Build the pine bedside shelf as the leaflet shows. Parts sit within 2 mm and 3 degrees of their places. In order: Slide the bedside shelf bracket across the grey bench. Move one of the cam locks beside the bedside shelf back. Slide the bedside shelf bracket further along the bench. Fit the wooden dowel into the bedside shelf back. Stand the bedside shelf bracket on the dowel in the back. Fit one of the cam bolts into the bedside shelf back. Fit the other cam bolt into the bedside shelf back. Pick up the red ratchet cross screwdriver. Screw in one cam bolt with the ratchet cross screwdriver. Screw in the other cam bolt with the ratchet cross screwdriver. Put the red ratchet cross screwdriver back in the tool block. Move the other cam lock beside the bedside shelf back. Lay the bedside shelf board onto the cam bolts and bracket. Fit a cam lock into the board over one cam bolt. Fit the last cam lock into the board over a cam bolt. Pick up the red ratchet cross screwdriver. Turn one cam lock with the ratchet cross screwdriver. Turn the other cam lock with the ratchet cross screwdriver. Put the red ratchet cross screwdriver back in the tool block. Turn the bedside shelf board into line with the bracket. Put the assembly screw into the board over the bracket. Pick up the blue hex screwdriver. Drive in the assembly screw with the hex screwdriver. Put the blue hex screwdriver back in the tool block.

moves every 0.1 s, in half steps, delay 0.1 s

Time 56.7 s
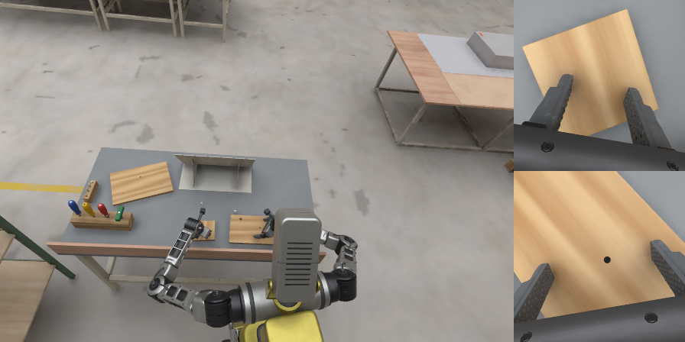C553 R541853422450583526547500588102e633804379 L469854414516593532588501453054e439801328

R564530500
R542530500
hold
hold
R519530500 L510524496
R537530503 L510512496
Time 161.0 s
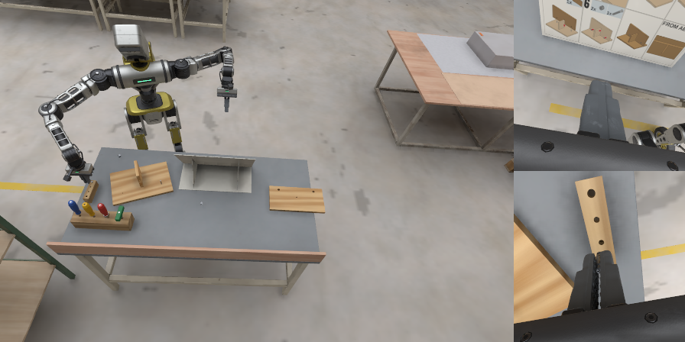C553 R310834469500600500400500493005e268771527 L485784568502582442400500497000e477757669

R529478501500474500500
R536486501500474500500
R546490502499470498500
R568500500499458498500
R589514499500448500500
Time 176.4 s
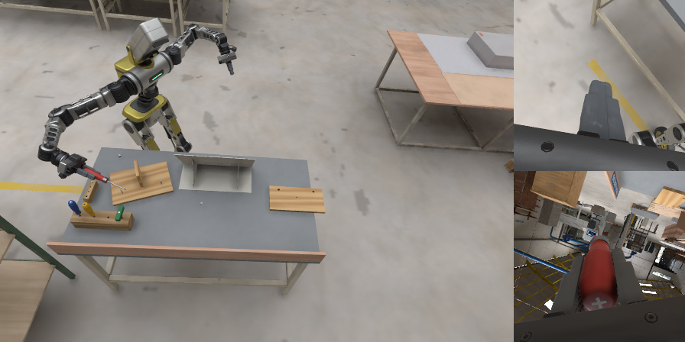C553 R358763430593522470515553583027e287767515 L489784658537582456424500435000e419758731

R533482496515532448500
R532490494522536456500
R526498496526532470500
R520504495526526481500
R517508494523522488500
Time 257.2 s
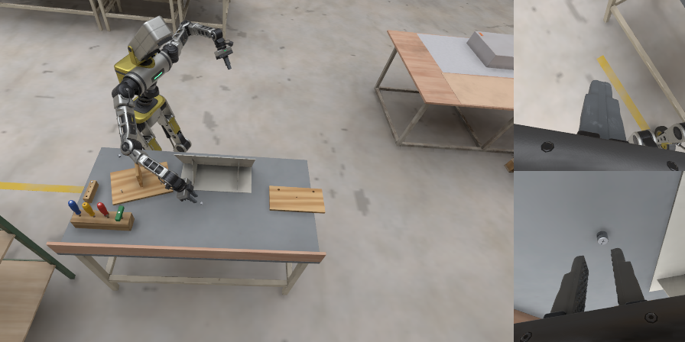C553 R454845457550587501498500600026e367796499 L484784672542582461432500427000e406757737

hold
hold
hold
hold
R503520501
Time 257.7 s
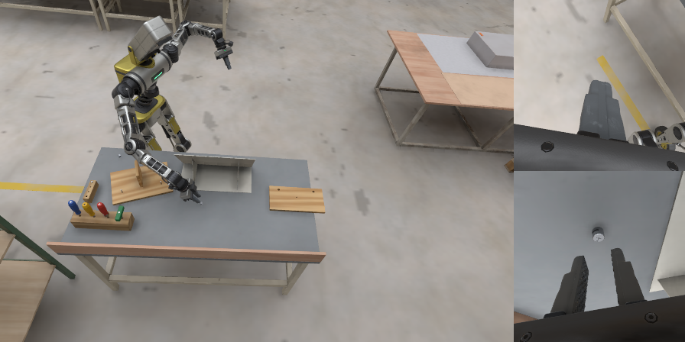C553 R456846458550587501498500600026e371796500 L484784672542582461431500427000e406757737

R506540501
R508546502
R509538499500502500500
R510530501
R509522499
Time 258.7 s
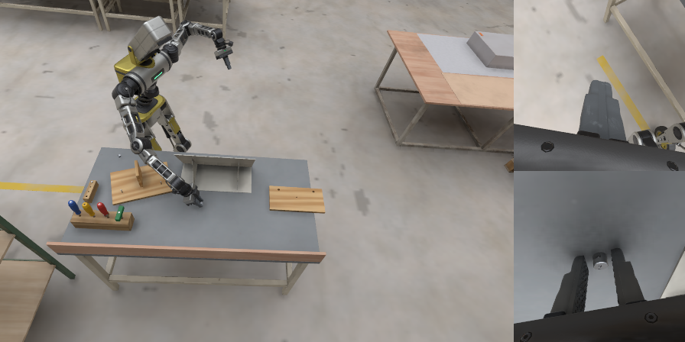C553 R459857458550587501499500600026e378797504 L484784672542582461431500427000e406757737

hold
hold
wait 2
R494480499
R486460497
R478446495
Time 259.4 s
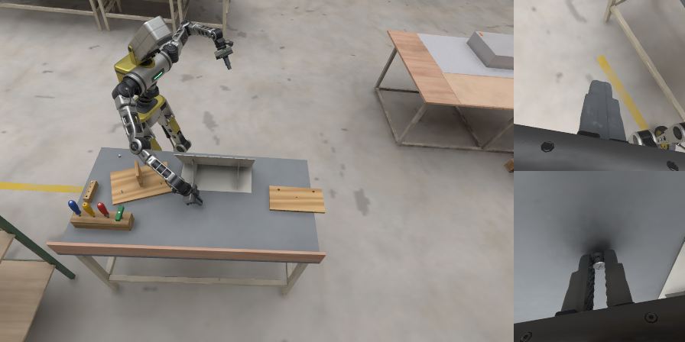C553 R459855458550587500499500600012e377797503 L484784672542582461431500427000e406757737

R472442494501498502500
R454438491502494503500
R434432489503488505500
R415428489503484508500
R407426494502480511500
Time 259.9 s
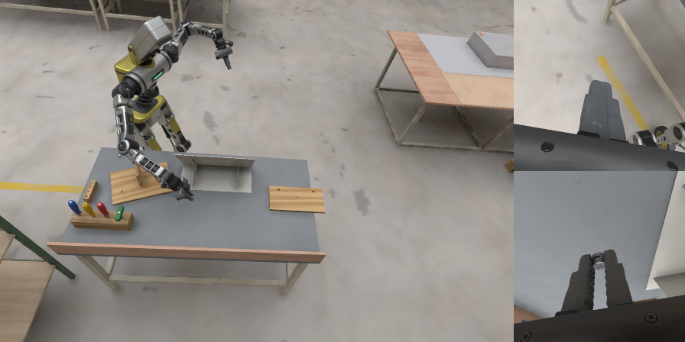C553 R446838455547588504493499600012e364794497 L484784672542582461431500427000e406757737

R405438514502474511500
R412454533502470511500
R434474541503472508500e435474491
R454490540501476506500
R467500542502478503500
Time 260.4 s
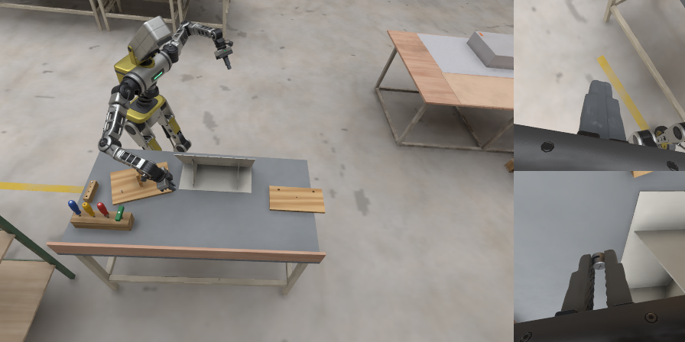C553 R424825461538592514471497596012e345787492 L483784672542582461431500427000e406757737

R473504543501480502500
R469512557501476502500
R466522578501470502500
R462532599500464500500
R463540610501460497500
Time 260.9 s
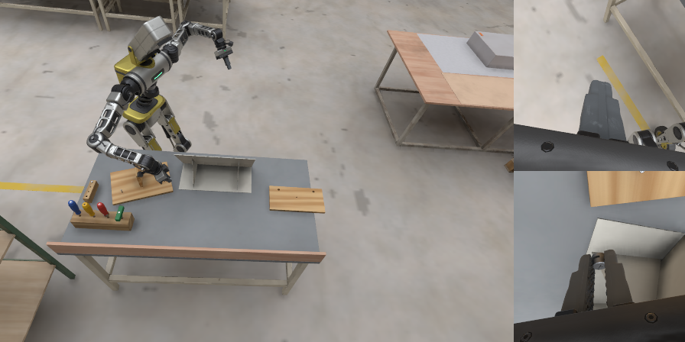C553 R415829477531592522449497586012e333782492 L484784672542582461431500427000e406757737

R463544615502458496500
R464546616503458498500
R462546618505458497500e475484506
R459544615504458495500e479496508
R452540612506458494500
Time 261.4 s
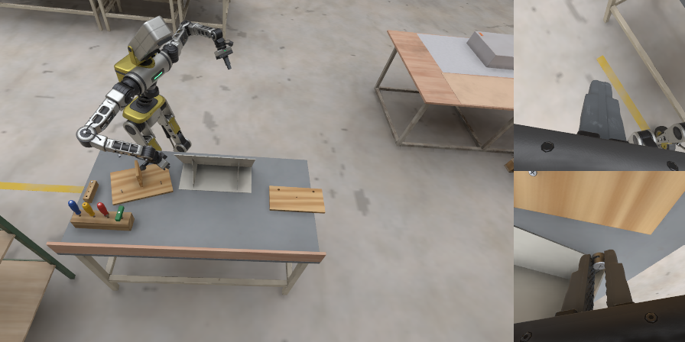C553 R404841509523591535420497560012e322775494 L484784672542582461431500427000e406757737

R448536610507458493500
R447530601508462495500
R449522588508466495500
R458516566507474496500
R471510544503482498500
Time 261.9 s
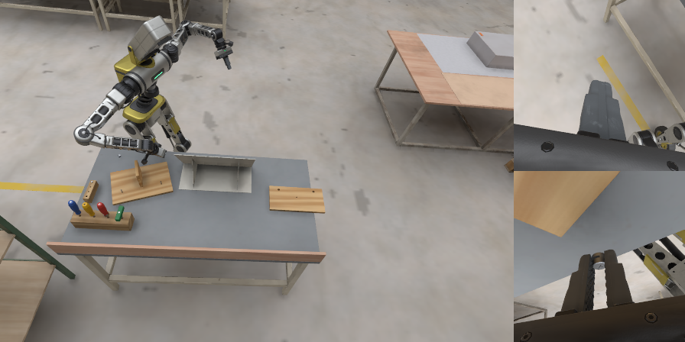C553 R390849535513587547404500528012e317775496 L484784672542582461431500427000e406756737

R483506522502490499500
hold
R500500500
hold
hold
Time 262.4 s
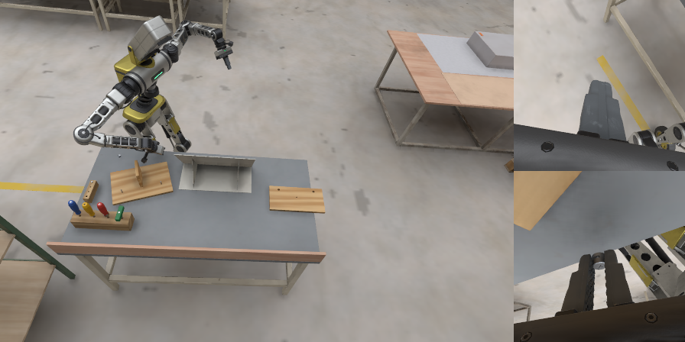C553 R388850539511587549402500522012e316776497 L484784672542582461431500427000e406756737

R500516500
R500530500
R500530500
R499524498
R500518500
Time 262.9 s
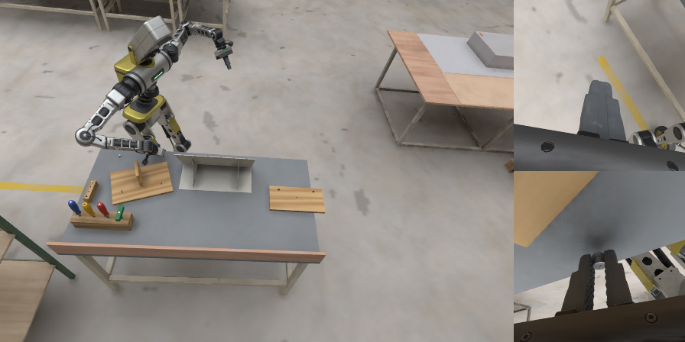C553 R388855539511586549403500522012e316780498 L484784672542582461431500427000e406756737

R500514500
hold
R500502500500500500514
hold
hold
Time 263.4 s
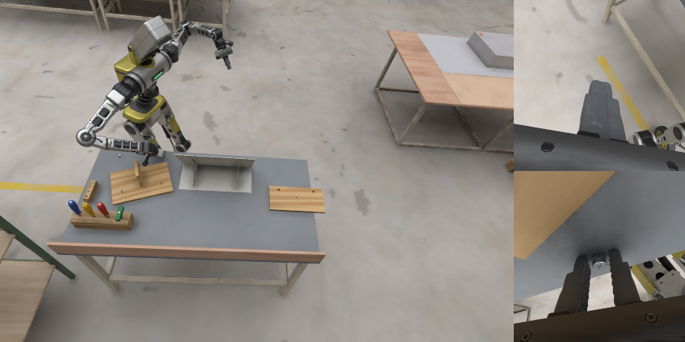C553 R388857539511587549402500522026e316783499 L484784672542582461432500427000e406756737

hold
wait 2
R498482489
R496466482
R496460482
R500464488500502500500
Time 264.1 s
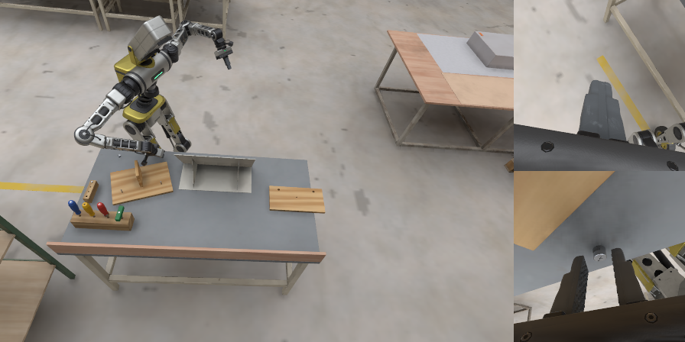C553 R387853537511587549403500522026e316778497 L484784672542582461431500427000e406756737

R508470490500506500500
R519478488500514500504
R536484482499526498500
R553488476499538498508
R568488469499548498500e523496488
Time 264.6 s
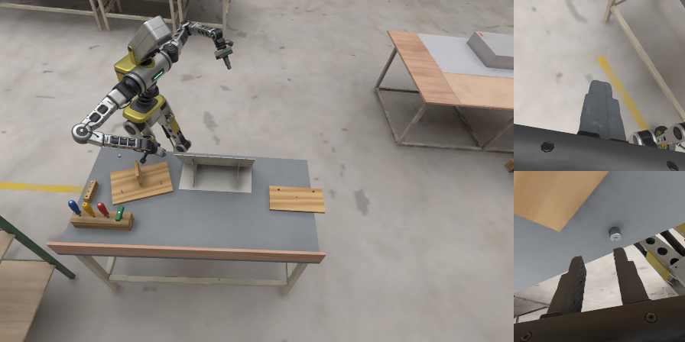C553 R393846533519587546407501536036e316773496 L484784672542582461431500427000e406756737

R577488464498554497504e518520496
R577486464498554497500e512544504
R569488467498550497500
R554490473499540498500
R539492480499528498500
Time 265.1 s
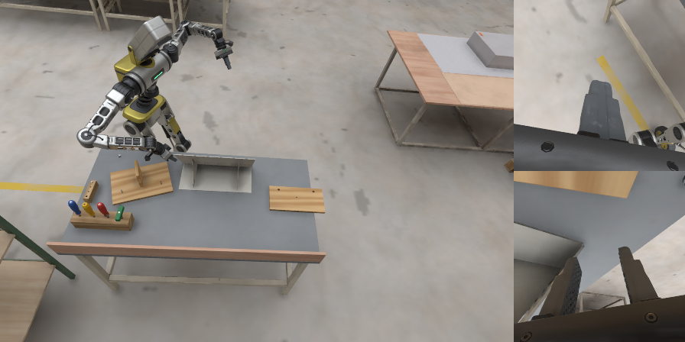C553 R412843524539587531433504574040e320779496 L484784672542582461431500427000e406757737

R521496489499516498500
hold
R500500500
hold
hold
B493500503
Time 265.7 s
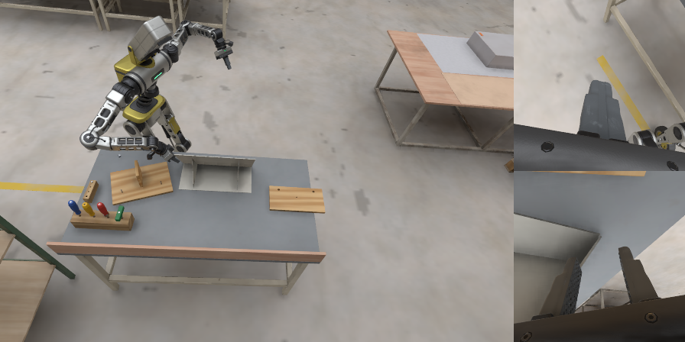C553 R416842522543586527441504581040e322784497 L484784672542582461431500427000e406757737

B481500509
B466499516
B454499523
L497498502 B445499527
B440499529
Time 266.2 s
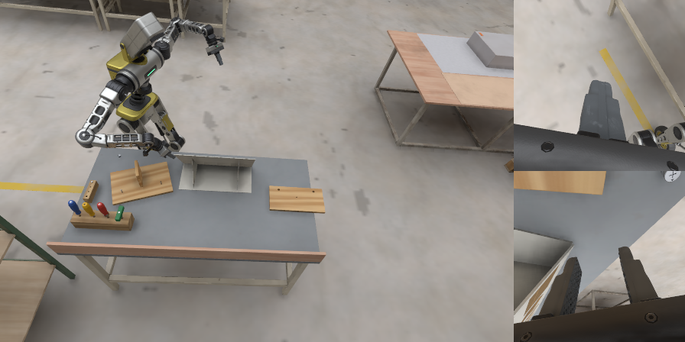C553 R406842531541586529437504577040e315784500 L466784685544582463436500423000e389757744

B440498529
R500500500 B444498528
B451499524
B461499519
L503502498 B475500513
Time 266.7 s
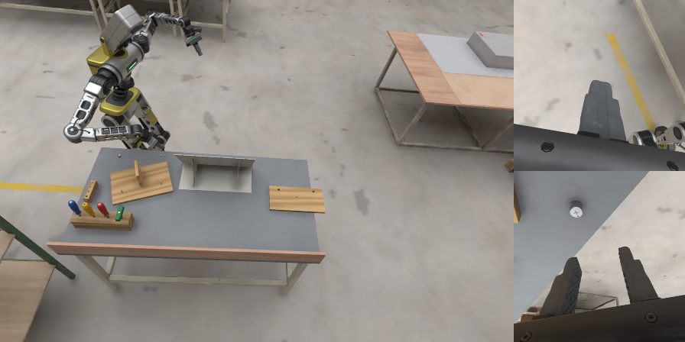C553 R386842547538586533429504571040e299784507 L430784706547582468444500417000e346757757

B490500506
B503500506
B513500515
B521500528
L499500503 B528501540
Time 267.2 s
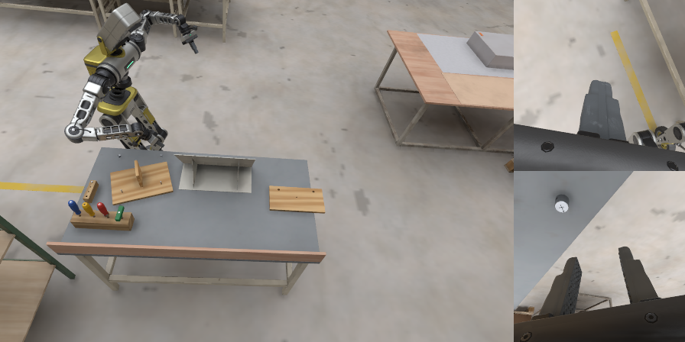C553 R389842551537586535426504567040e300784507 L425784711549582470448500415000e337757759

B534502550
R501500502 B541503559
L501502502 B546503566
R503500501 B550503572
B553503576
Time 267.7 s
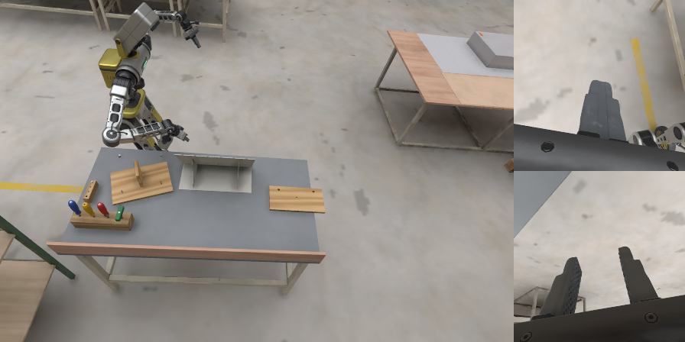C553 R426842567528586542414504550040e344784505 L428784731554582481467500406000e331757759

R501500502 B554504578
L501500502 B554504577
B552504575
B549503571
B544503564
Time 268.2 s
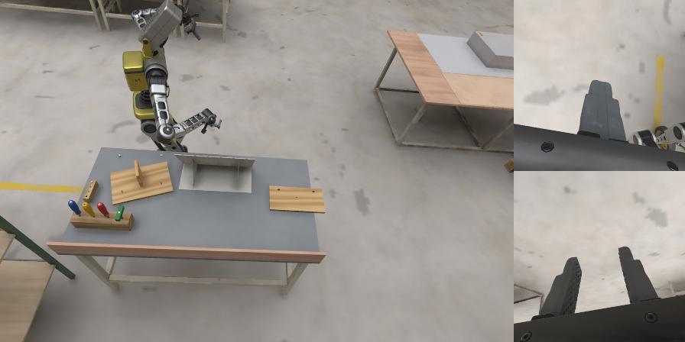C553 R470842600515586548403504523040e409785517 L424784757557582497495500400000e323757757

B539502556
B533502547
B526501537
R499498498 B517501525
R498498497 L501500497 B508500512
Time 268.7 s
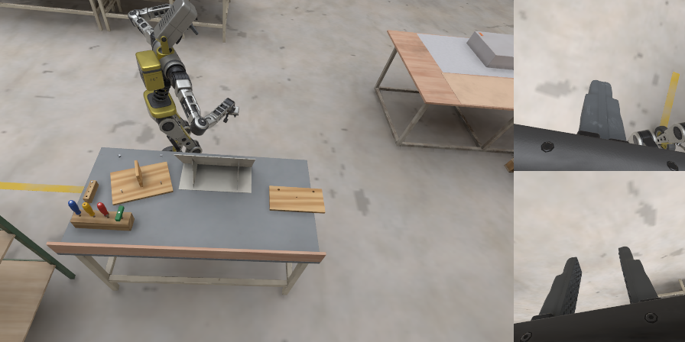C553 R491842627506587550400504505040e450785536 L418784774557582508513500401000e318757754

B503500502
R499500498 B504500497
B509500495
B515499493
L503500501 B521499490
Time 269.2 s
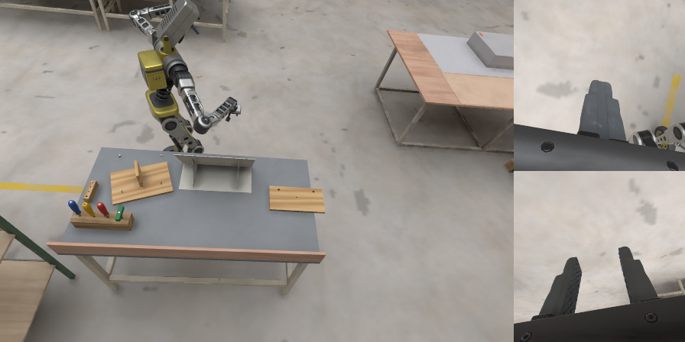C553 R494842628506586550400504505040e455784539 L421784775557582508513500401000e320757755

B526500488
B530500486
B534500484
B538499482
B542499479
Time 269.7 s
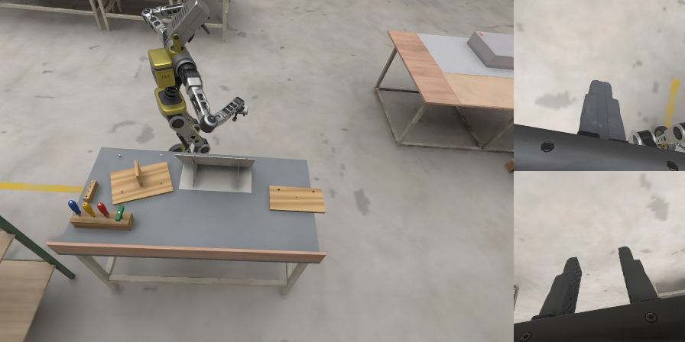C553 R507842629509586550401504510040e462784542 L442784780557582505508500400000e339757765

B546499477
B550499476
R500500500 B554499474
B557499472
B560498471
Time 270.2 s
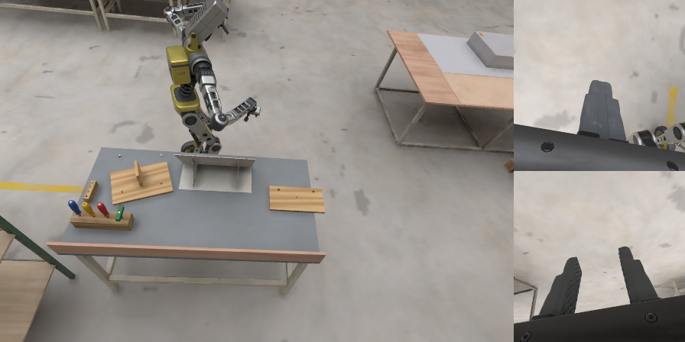C553 R530842630513586549402504519040e476784547 L478784786557582500499500400000e373757779

L502500499 B563498470
B566498468
B568498467
B570498466
B572498465
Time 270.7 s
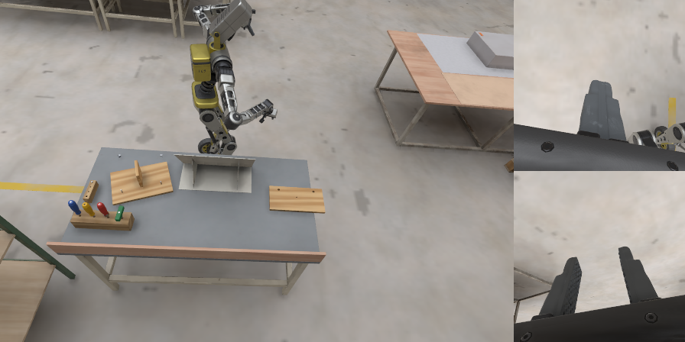C553 R559842627519586547405504531040e496784551 L526784788557582493487500401000e420757794

B573497464
B574497464
R499500498 B574498464
B575498464
R500500500 B575497463
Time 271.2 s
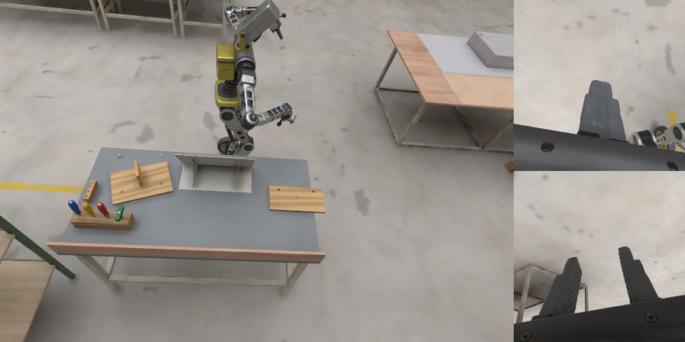C553 R592842620525586544410504543040e518784553 L581784784555582485474500403000e476757804

B575497463
B574498464
B573498465
B572498465
B570497466
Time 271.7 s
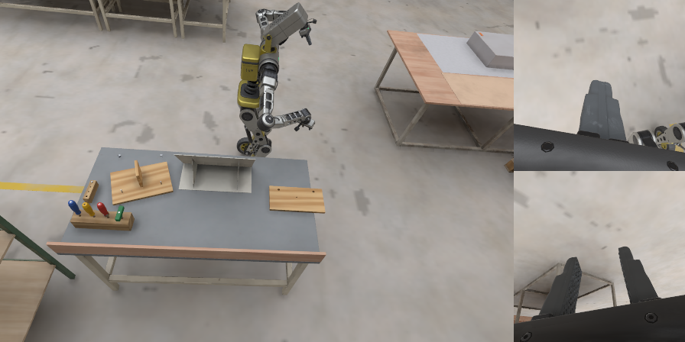C553 R623842608531586540417504555040e542784552 L635784772553582478461500408000e535757807

B568498467
B566498468
B564498469
B561498470
B558499471
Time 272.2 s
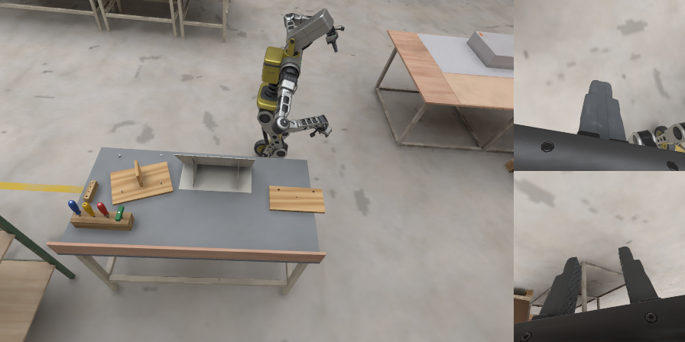C553 R650842594535586536424504565040e562784548 L682784755549582471450500413000e587757802

B555499473
B552499475
B548499477
B543499479
B539499481
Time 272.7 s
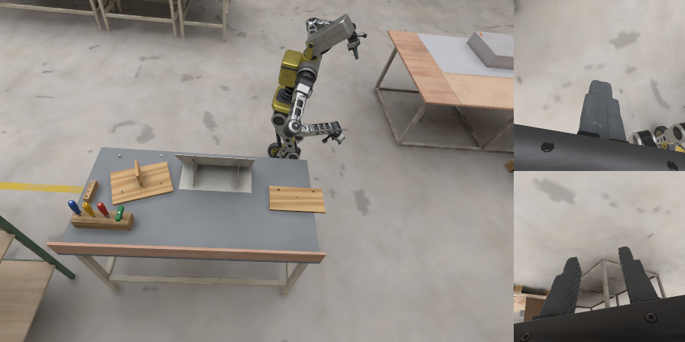C553 R670842581539586532431504572040e579784543 L717784738546582467442500419000e628757794

B535499483
L498500501 B530500485
B526500487
B521500490
B516500492
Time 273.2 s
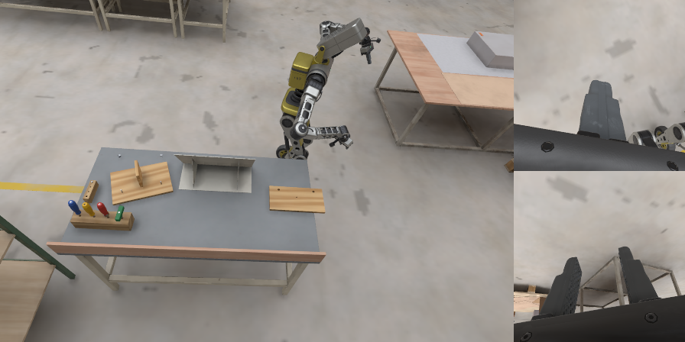C553 R681842572541586530435504576040e588784540 L737784726545582464437500422000e653757786

R500500500 B511500495
B507500497
hold
hold
hold
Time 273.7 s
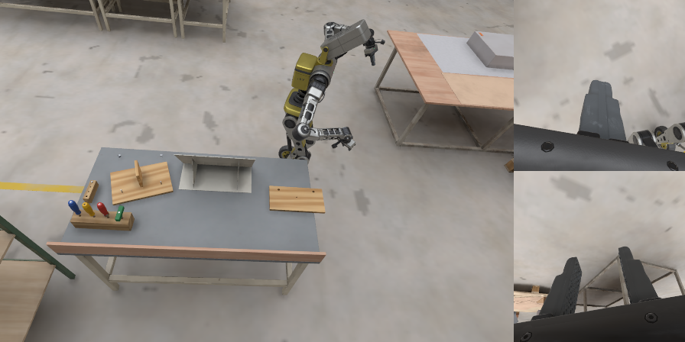C553 R684842570541586529436504577040e591784538 L742784723544582464436500423000e661757784

R491504482499506494500
R485508465499512487500e465458501
R481508458499516484500e447492521
R478508450498520482500e429540549
R475512440496522482500e425558565
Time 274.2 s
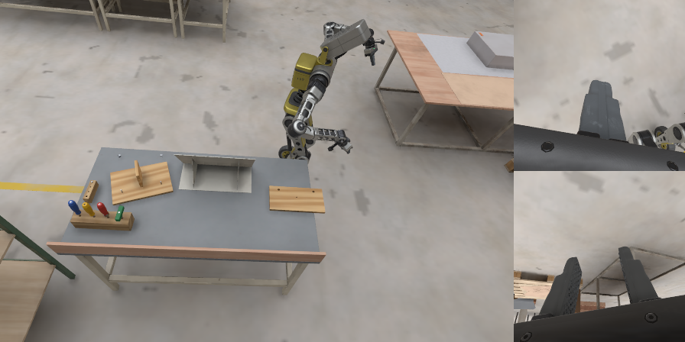C553 R680843563551582525444510582040e584780540 L742784723544582463436500423000e660756784

R474512436493522481500
R477508432490524480500
R480506437487522482500
R486506450487518487500
R490504445485520491500
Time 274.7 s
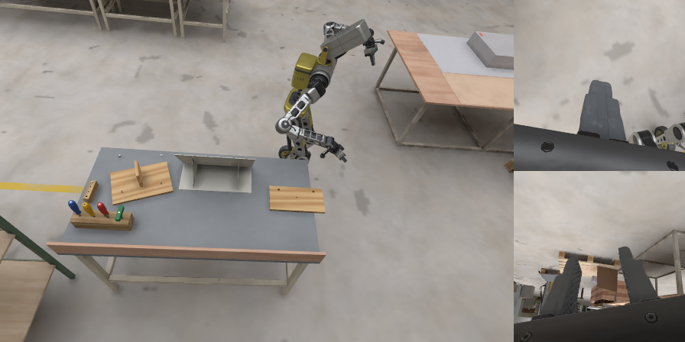C553 R674846546568573506465525590040e568791555 L742784723544582463436500423000e660756784

R487502430479526489500
R487502414469532491500
R485500401457538496500
R484500399453544503500e531602580
R482500407450546510500
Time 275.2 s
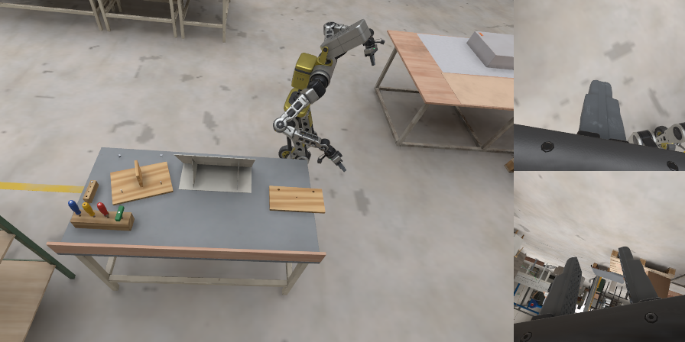C553 R671846524569564467493552585040e566801567 L742784723544582464436500423000e660756784

R478502419452546518500
R475504429455548523500
R470506436459550525500
R466508446462552526500
R462508453465554527500
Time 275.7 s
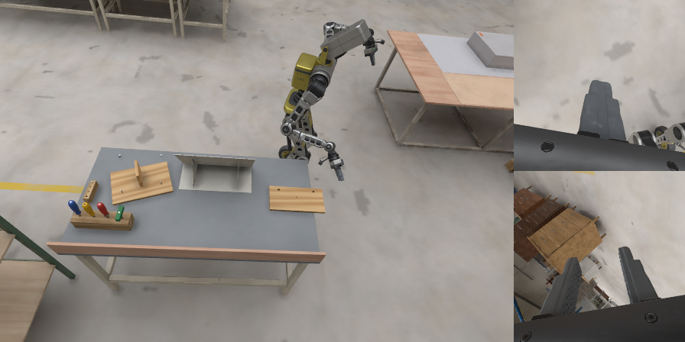C553 R664848503533549419511583555040e584825586 L742784723544582464436500423000e661757784

R457510461467556527500
R450512465470556528500
R448514469472558527500e580510493
R444518474474560523500
R440520479475560520500
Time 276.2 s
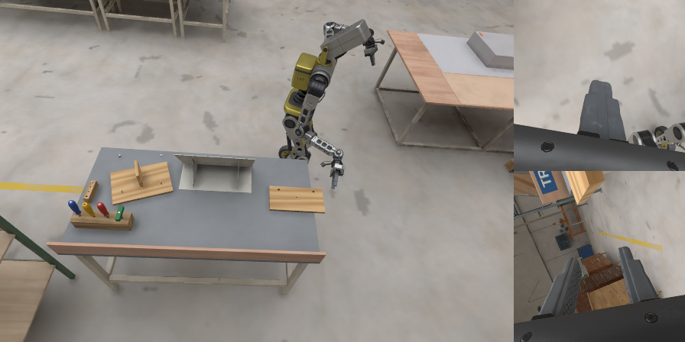C553 R651852493476525406509597524040e608833593 L742784723544582464436500423000e661757784

R439518486476558518500
R444516490479552515500
R455516492484542512500
R468514494489532509500
R479508497493520504500
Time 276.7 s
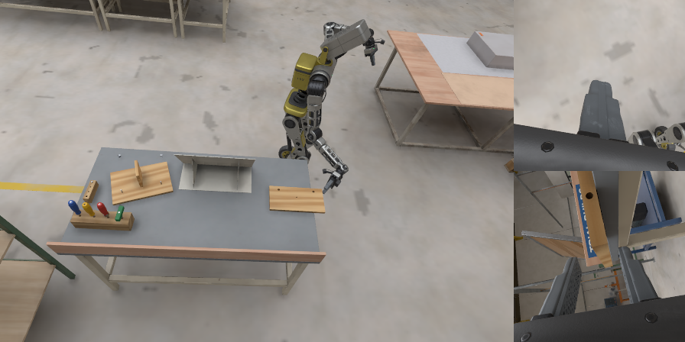C553 R637856490434502425501600502040e627830582 L742784723544582464436500423000e661757784

R492504498498508501500
R498502501
hold
hold
R492502491
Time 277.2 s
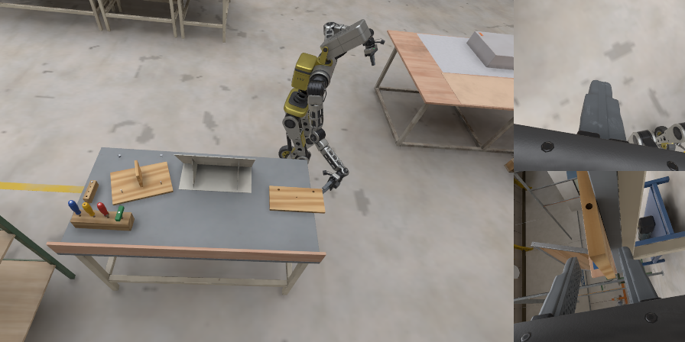C553 R635857490429500429500600500040e631827578 L742784723544582464436500423000e661757784

R482500478
R475500471
R472500470
R474500474
R478500476
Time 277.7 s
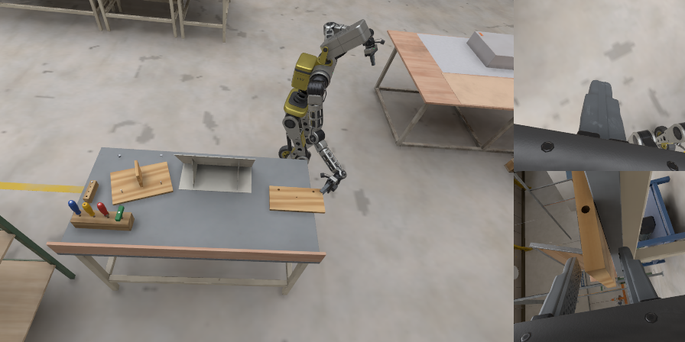C553 R630857483430500429500600500040e629826574 L742784723544582464436500423000e661757784

R486500485
R494500494
hold
R500500500
R500500500500502500460
hold
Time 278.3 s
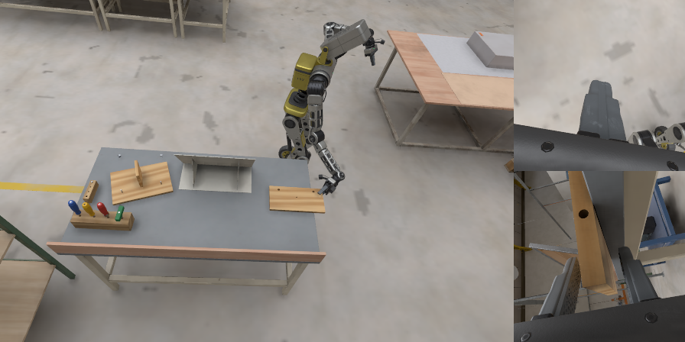C553 R628857481430500429500600500040e628825572 L742784723544582464436500423000e661757784

hold
hold
hold
hold
R500480500 L501494478497502502510
R501458502500498500500 L502488454495506503509
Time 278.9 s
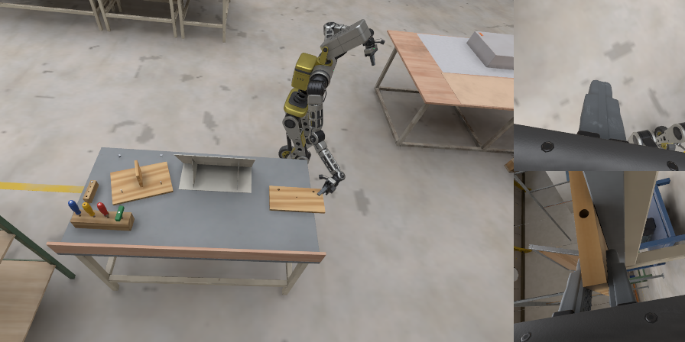C553 R627857481429500430500600500016e628825572 L742784723544582463436500423000e661757784

R507442507498496501500 L503484430493510507500
R513440518495494503500 L505480410489512509507
R529452539491488501500 L507476390486514508500
R546466559489482497500 L505476379485516509507
R561472580487476494500 L505478375485516509500
